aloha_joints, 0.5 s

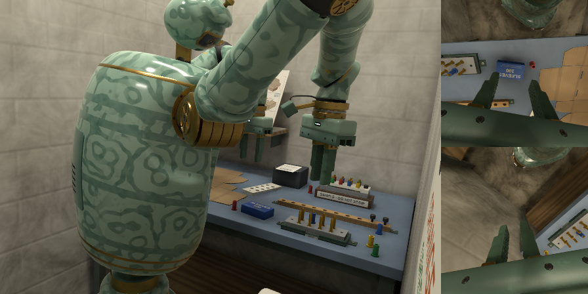R joints 10 128 14 142 147 -80 72, 313 -288 1030, -1 0 -100, -1 100 0, 19. L joints 136 23 -109 128 137 -80 138, 341 64 994, 0 0 -100, -35 94 0, 48. Torso joints 258. Base. Camera -148 -834 1203, 39 90 -18, 92 -39 7
[2.379, 0.396, -1.909, 2.238, 2.391, -1.400, 2.413, 0.44, 0.175, 2.238, 0.241, 2.477, 2.567, -1.396, 1.264, 0.18, 0.258, 0.000, 0.000, 0.000]

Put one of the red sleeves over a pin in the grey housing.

[2.202, 0.517, -2.162, 2.394, 1.921, -1.251, 2.730, 0.26, 0.177, 2.239, 0.241, 2.476, 2.568, -1.397, 1.263, 0.18, 0.257, 0.000, 0.000, 0.000]
